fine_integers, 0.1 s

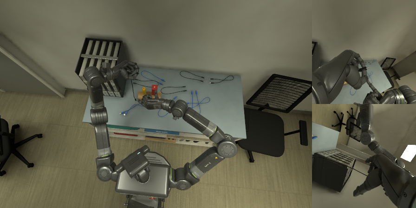R 483 29 460, 78 51 -37, -55 84 0, 72, tips 15 -12 123, 16 106 124, 6 44 74, -10 40 66, -22 39 60. L 539 72 602, -10 -87 -48, -99 8 7, 0, tips 16 -35 106, 20 -55 108, 7 -45 63, -10 -43 56, -22 -42 51. Base. Camera 99 -58 1354, 35 3 -93, 10 -99 1
48251,2890,45975,-5625,18822,3827,7190,1515,-1230,12299,1557,10551,12380,598,4370,7421,-1001,4014,6637,-2151,3914,5976,53850,7150,60215,15110,-15760,8232,0,1647,-3498,10577,1970,-5516,10773,654,-4457,6288,-1027,-4300,5554,-2196,-4160,5063,0,0,0

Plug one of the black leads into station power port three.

48254,2946,45978,-5635,18825,3819,7160,1492,-1201,12307,1572,10568,12421,579,4329,7388,-1068,4033,6626,-2152,3917,5995,53684,6563,60201,15101,-15738,8256,28,1724,-3924,10361,2029,-4983,10451,654,-4462,6282,-1039,-4318,5511,-2157,-4161,5072,-3,-17,0
